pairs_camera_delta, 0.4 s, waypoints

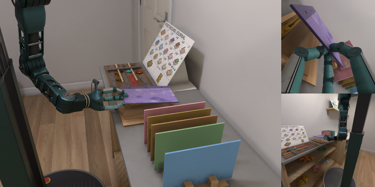R -66 20 1052, 99 -7 11, 11 3 -99, 0, tips 0 -6 149, 10 6 152, -5 3 151. Base. Camera 630, 0 -87 -49

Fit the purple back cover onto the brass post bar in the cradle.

position x=+0 y=+4 z=+0 rotation rx=+0.4 ry=-2.1 rz=-0.9 grip=+37 thumb thumb_x=+0 thumb_y=+24 thumb_z=-17 index index_x=-36 index_y=-21 index_z=-34 middle middle_x=+32 middle_y=-19 middle_z=-32 | base forward=+0 left=+0 turn_left=+0.0
